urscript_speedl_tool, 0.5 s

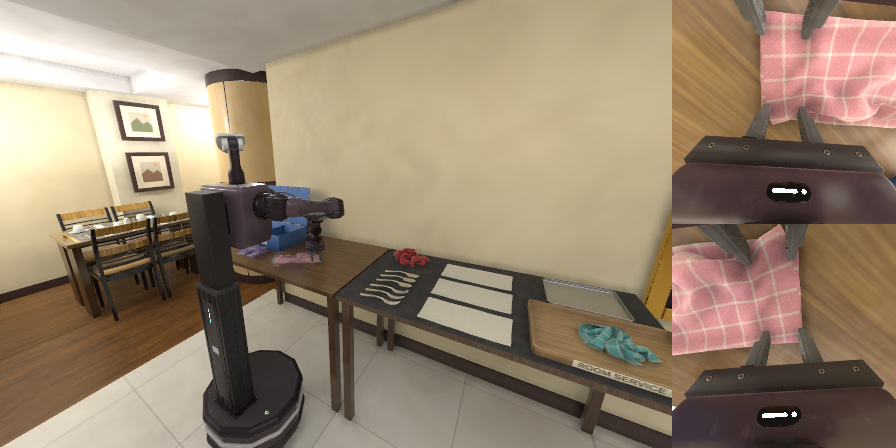R -143 637 1499, -2 99 12, 99 1 11, 40. L -163 636 1601, 1 99 -12, -99 0 -11, 40. Base. Camera 656, -1 26 96, 100 3 0

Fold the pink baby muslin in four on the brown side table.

speedl(in_tool([0.000, 0.000, 0.003, 0.00, 0.00, 0.00]), a=5) # right
rq_move(163) # right
speedl(in_tool([-0.001, 0.001, 0.004, -0.01, 0.00, 0.00]), a=5) # left
rq_move(163) # left
set_base([0.000, 0.000, 0.000])
